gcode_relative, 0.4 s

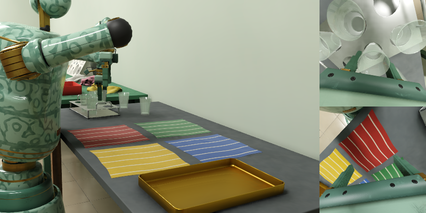R 343 62 218, 0 0 -100, 0 100 0, 110. L 281 490 78, -1 0 -100, 26 97 0, 61. Base. Camera 466 -1333 400, 7 98 -20, 100 -6 3

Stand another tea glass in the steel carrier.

T2 G91 G1 X0.0 Y0.4 Z-9.5 A0.0 B0.0 C0.0 S58.0
